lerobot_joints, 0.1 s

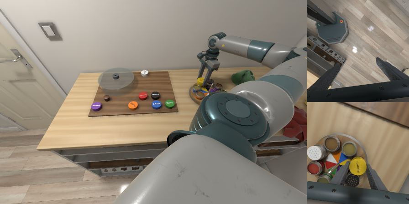R joints 91 112 -97 97 -91 85 -69, 253 -767 67, -1 0 -100, 81 -59 0, 56. L joints -1 115 14 129 118 -83 41, 379 422 273, 0 0 -100, 0 100 0, 128. Torso joints 730. Base. Head -51 49. Camera 101 -61 573, 42 -51 -75, -77 -64 0
{"right_j1.pos": 90.9, "right_j2.pos": 112.3, "right_j3.pos": -96.6, "right_j4.pos": 97.3, "right_j5.pos": -91.2, "right_j6.pos": 84.6, "right_j7.pos": -68.7, "right_grip.pos": 44, "left_j1.pos": -1.2, "left_j2.pos": 115.4, "left_j3.pos": 14.2, "left_j4.pos": 129.4, "left_j5.pos": 117.6, "left_j6.pos": -83.3, "left_j7.pos": 41.3, "left_grip.pos": 100, "t1.pos": 730.2, "forward.pos": 0.0, "left.pos": 0.0, "turn_left.pos": 0.0, "pan.pos": -50.5, "tilt.pos": 48.6}

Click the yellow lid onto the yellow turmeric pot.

{"right_j1.pos": 90.9, "right_j2.pos": 112.3, "right_j3.pos": -96.8, "right_j4.pos": 97.3, "right_j5.pos": -91.2, "right_j6.pos": 84.3, "right_j7.pos": -68.7, "right_grip.pos": 36, "left_j1.pos": -1.2, "left_j2.pos": 115.4, "left_j3.pos": 14.1, "left_j4.pos": 129.4, "left_j5.pos": 117.6, "left_j6.pos": -83.3, "left_j7.pos": 41.3, "left_grip.pos": 100, "t1.pos": 730.3, "forward.pos": 0.0, "left.pos": 0.0, "turn_left.pos": 0.0, "pan.pos": -50.5, "tilt.pos": 48.6}
